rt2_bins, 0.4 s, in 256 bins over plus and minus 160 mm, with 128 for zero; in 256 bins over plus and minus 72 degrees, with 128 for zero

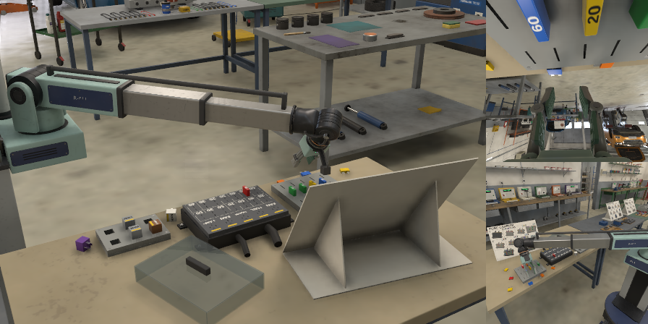R 730 -501 66, 8 64 -76, -99 12 0, 41. Base. Camera -210 -1816 812, 44 79 -42, 87 -49 -2

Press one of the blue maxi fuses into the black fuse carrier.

0 137 131 116 131 128 128 145 128 128 128
